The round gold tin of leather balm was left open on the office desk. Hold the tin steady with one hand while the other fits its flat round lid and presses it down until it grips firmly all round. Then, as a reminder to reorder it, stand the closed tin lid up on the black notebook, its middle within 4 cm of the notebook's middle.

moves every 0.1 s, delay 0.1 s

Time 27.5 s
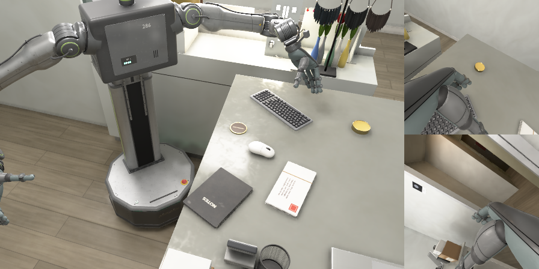C543 R364697395595494470470510405114t518487647i525624648m505625649r485625645l467623622e277689507 L611690525496567426414460468114t518513647i525376648m505376649r485375645l467377622e589675636

R500499501 L500499501
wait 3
Re502502500 Le499502499
L499500502
Re503503501 Le498501499
hold
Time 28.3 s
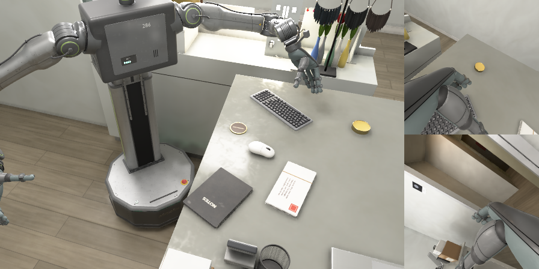C543 R364697395595494470470510405114t518487647i525624648m505625649r485625645l467623622e278689508 L611690525496567426414460468114t518513647i525376648m505376649r485375645l467377622e588675636

Re504503502 Le498501499
Re505503502 Le498501498
Re505503502 Le497501498
Re505503502 Le497501498
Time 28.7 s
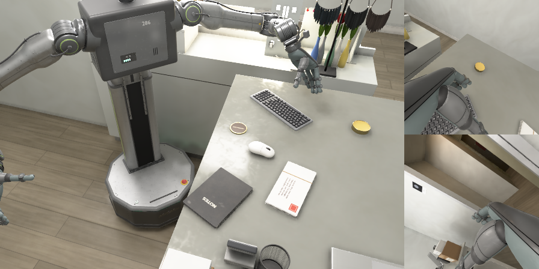C543 R364697395595494470470510405114t518487647i525624648m505625649r485625645l467623622e278689508 L611690525496567426414460468114t518513647i525376648m505376649r485375645l467377622e588675636

Re505502502 Le497501499
Re506502502 Le497501499
Re506502503 Le496501499
Re506502503 Le496501498
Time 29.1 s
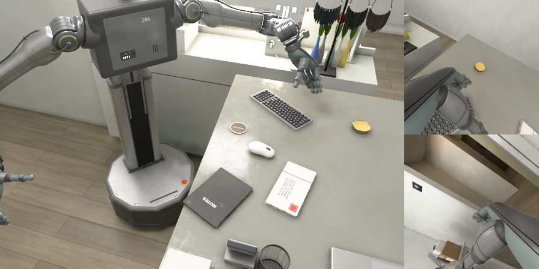C543 R364697395595494470470510405114t518487647i525624648m505625649r485625645l467623622e280689509 L611690526496567426414460468114t518513647i525376648m505376649r485375645l467377622e587674637

R500499502e506501503 Le496501498
Re507501503 Le496501498
Re507500503 Le495501498
Re507500503 Le495500499
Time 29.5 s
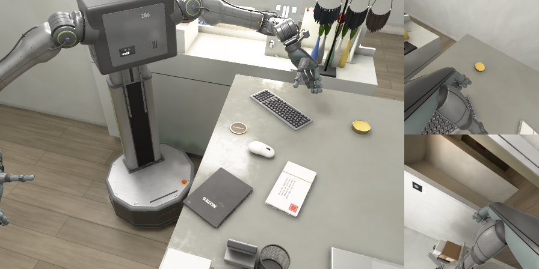C543 R364697395595494470470510405114t518487647i525624648m505625649r485625645l467623622e282689510 L611690525496567426414460468114t518513647i525376648m505376649r485375645l467377622e586674637

Re507500502 Le495500499
Re506499502 Le495501498
Re506499502 Le495501498
Re506498502 L500499501e495500498
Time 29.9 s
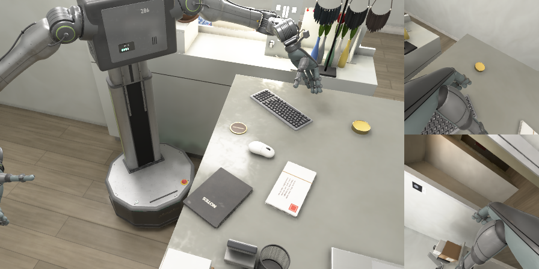C543 R364698395595494470470510405114t518487647i525624648m505625649r485625645l467623622e284689511 L611690526496567426414460468114t518513647i525376648m505376649r485375645l467377622e584673637

Re506498502 Le495500498
Re506498502 Le495500498
Re506498502 Le495501498
hold
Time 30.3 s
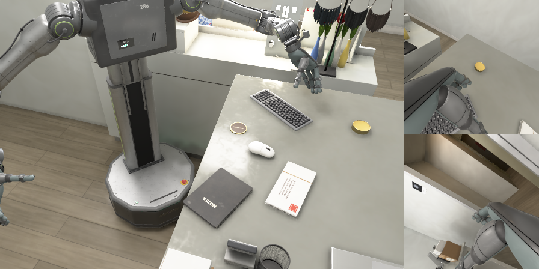C543 R364698395595494470470510405114t518487647i525624648m505625649r485625645l467623622e286688512 L611690525496567426414460468114t518513647i525376648m505376649r485375645l467377622e583673637

Re505498501 Le496500498
hold
Re505498501 Le496500498
hold
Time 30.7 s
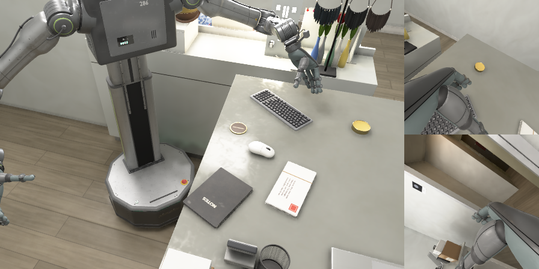C543 R364697395595494470470510405114t518487647i525624648m505625649r485625645l467623622e287688512 L611690525496567426414460468114t518513647i525376648m505376649r485375645l467377622e581672637

Re504498500 Le497500498
R499498502
hold
hold
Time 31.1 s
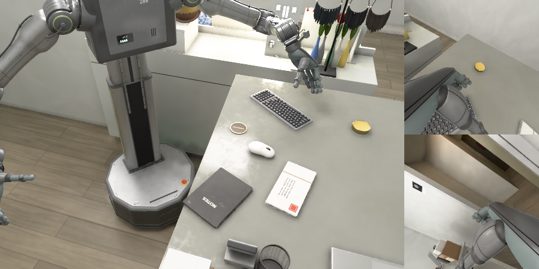C543 R364697395595494470470510405114t518487647i525624648m505625649r485625645l467623622e288687513 L611690526496567426414460468114t518513647i525376648m505376649r485375645l467377622e581672637

L499498501
hold
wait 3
Lm500502500
Li498500500m500523498r500512501l500503501
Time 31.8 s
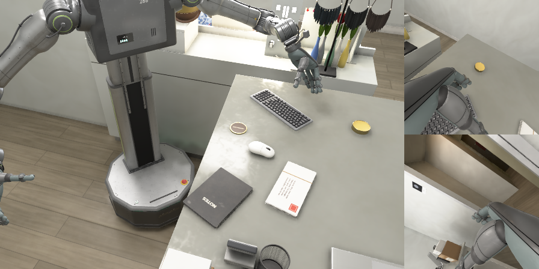C543 R364697395595494470470510405114t518487647i525624648m505625649r485625645l467623622e288687513 L611690525496567426414460468114t518513647i525376648m505376649r485375645l467377622e580672637

Li495500500m500552482r500549492l502526508
Li494500499m502564454r502570465l507563495
Li495500499m503546449r503559437l509572462
Lm502520464r503528445l506547446
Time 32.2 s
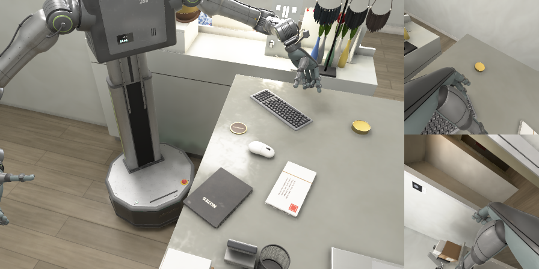C543 R364697395595494470470510405114t518487647i525624648m505625649r485625645l467623622e288687513 L611690525496567426414460468088t518513647i520377648m506439617r486438623l471425626e580672637

Lr501505470l502513457
Lm500501492l499498481
Lr500500498l500498494
Lm500500496r500500499l501499497
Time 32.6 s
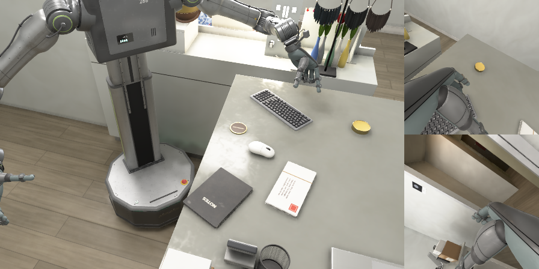C543 R364697395595494470470510405114t518487647i525624648m505625649r485625645l467623622e288687513 L611690525496567426414460468083t518513647i518376647m507448591r488452580l474454573e581672637

Ri499500500m500496500 Ll501500498
Ri497500500m500472496r500482501l501495503
Ri495500500m501440475r500449490l502468507
Ri494500500m502439452r502427456l508432489
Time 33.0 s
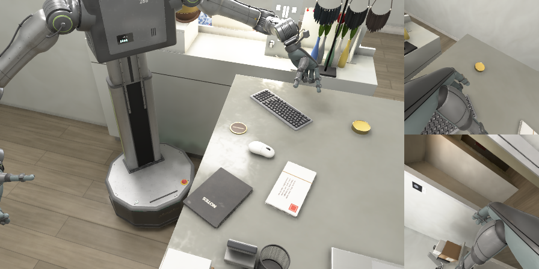C543 R364697395595494470470510405110t518487647i523624648m505606647r485614646l467619624e288687513 L611690525496567426414460468083t518513647i518376647m507448589r488452579l475454571e581672637

Rm502461449r503445438l508431456
Rm502486469r502477448l505459446
Rl501491461
Rm500498493l500501488
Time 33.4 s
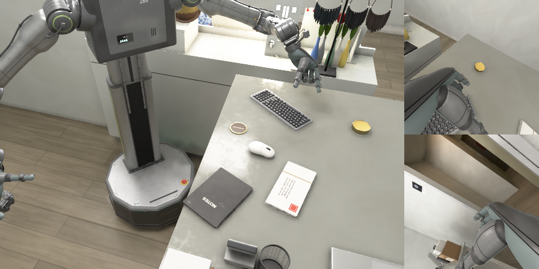C543 R364697395595494470470510405083t518487647i518624648m507553594r488548583l475544581e288687513 L611690525496567426414460468083t518513647i518376647m507448589r488452579l475454571e580672637

Rm500499495r500500498l501500497
Rl501500498
hold
hold
Rl500501499
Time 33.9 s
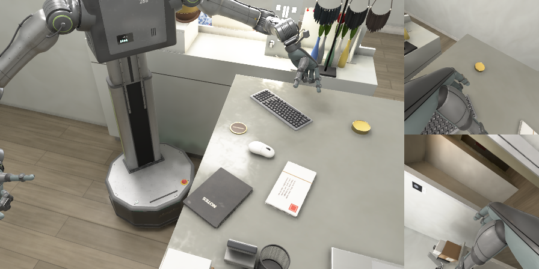C543 R364697395595494470470510405082t518487647i518624648m507552589r488548579l474546572e288687513 L611690525496567426414460468083t518513647i518376647m507448589r488452579l475454571e580672637

hold
Rl500501499
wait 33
R500499502i500498501 L501500501i500502501
R505499503t500504501i500491502 L508503501500501498500t500497501i500510502
R511500505500501500500t500507501i500490501 L517508500500503497500t500493501i500511502
R519501507t500508501 L528514499499505494500t500490501
R525501510501502499500t500506500i500496500 L536518499499506493500t500494500i500505500
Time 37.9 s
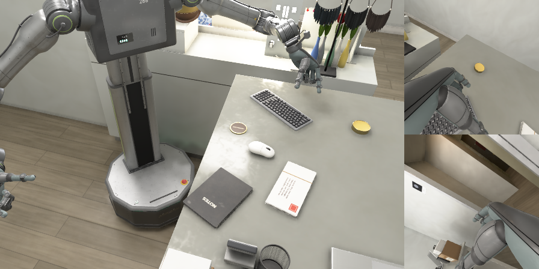C543 R365698395595494469470510405074t518491648i518615650m507552589r488548579l474546571e289688513 L613691525496567426413461469075t518510648i518385649m507448589r488452579l475454571e580672637

R525500510t500505500i500497500 L535517500499506493500t500496500
R522499511t500504500 L530514500499505494500t500496500
R518499510501501500500i500496500r500500499 L525511500499504494500t500493501i500505501m500500499r500500499l500500499
R516499510t500508501i500491501m500500497r500500497l501500498 L522510500499503494500t500499500i500499500m501500500r500500499l501500500
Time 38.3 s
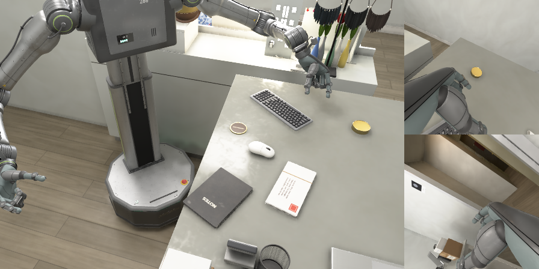C543 R374698397594494468468511406065t518498648i518611649m507552589r488548579l474546571e293693514 L625697524496567426409467476065t518502648i518390649m507448589r488452579l475454571e579674638

R516499510501501500500t499500500i499500500m500501500r501500500l501500500 L521509500500503495500t500499500i500501500r500499500
R522499512t499500500i500503500m500500501r500500501 L526512499500504494500t500495500i500505500m500500498r500500499l500500499
R536499517501501501500t500498499l500500501 L538518498499506492500t500489501i500511501m500500496r500500496l500500497
R550499522 L550525497499508490500t500501500i500497500m499500500r500500501l500500501
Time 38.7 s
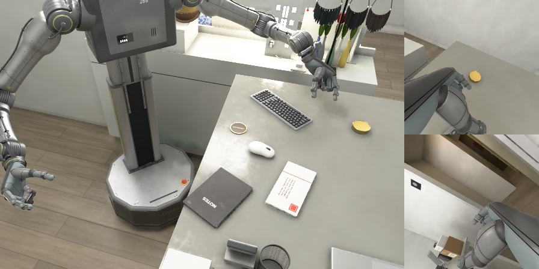C543 R380698400594494466467512406061t518501648i518608650m507552588r488548578l475546571e296698516 L632700524496567426406472480060t518498648i518393650m508448588r488452578l475453571e578676637

R559499525500500502500 L557528497499509488500i500493499m500500502r500500502l500500501
R561499526500498503500 L560529497499509488500
R560499525499497504500 L559529497498509487500
R558498524498495504500 L555527497498508488500
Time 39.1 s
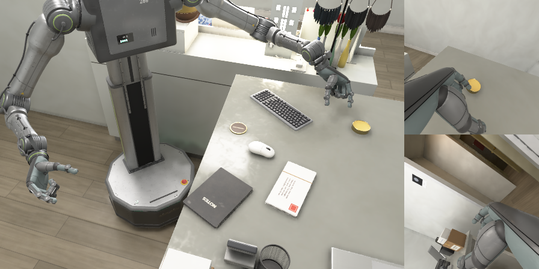C543 R398699407594496466466512407062t518501648i518610649m507552589r488548579l474546571e309710519 L650709522496567425402483491061t518498649i518390649m507448588r488452579l474453571e578680631

R558498522498493505500 L549523498499507489500
R560498520498491507500 L541519499499505490500
R562500517498488508500 L531514499500504492500
R564502515498485510500 L521509499500502494500
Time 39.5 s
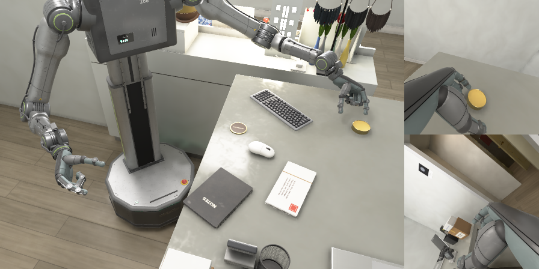C543 R418699414596501471471509405062t518501648i518610649m507552589r488548579l474546571e326721521 L667718521496566425400495501062t518499648i518390649m508448588r488452579l474453571e579682620

R564502514497481510500 L511504500
R564502514496479511500 L504500500
R564502511495478512500
R564504507495478513500
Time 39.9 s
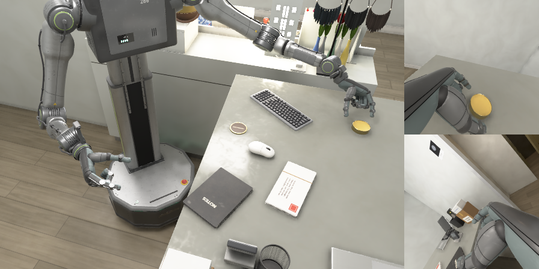C543 R440700420599511489489503401062t518501648i518610649m507552589r488548579l474546571e343726517 L673721521498566425400500503062t518499648i518390649m508448588r488452579l474453571e579681614

R565505503494477513500
R566507500494476514500
R567507498494476514500
R567508497493476514500
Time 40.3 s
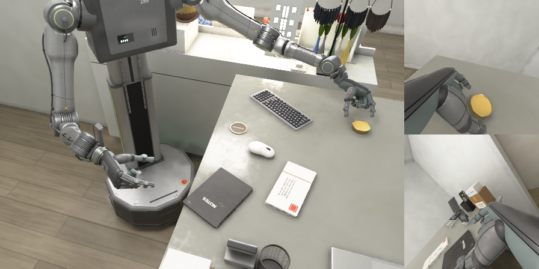C543 R463703423596525513514497401062t518501648i518610649m507552589r488548579l474546571e361725506 L673721521498566425400500502062t518499648i518390649m508448588r488452579l474453571e579681614

R566510494494477514500
R566512492494478514500
R566512491494478514500
R565512494494479514500
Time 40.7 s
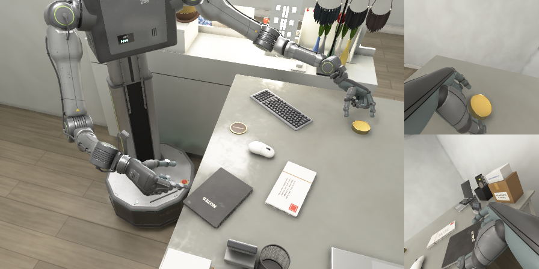C543 R485707422584541535541495409062t518501648i518610649m507552589r488548579l474546571e381717492 L673721521498566425400500502062t518499648i518390649m508448588r488452579l474453571e579681614

R561510499495479513500
R554507504495481512500
R544503508496483510500
R533500509496486508500
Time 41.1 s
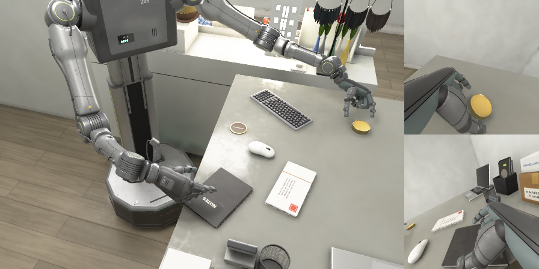C543 R506711422566554552563497422062t518501648i518610649m507552589r488548579l474546571e401704479 L673721521498566425400500502062t518499648i518390649m508448588r488452579l474453571e579681615

R523499509497489505500
R515498507498492504500
R508498505
hold
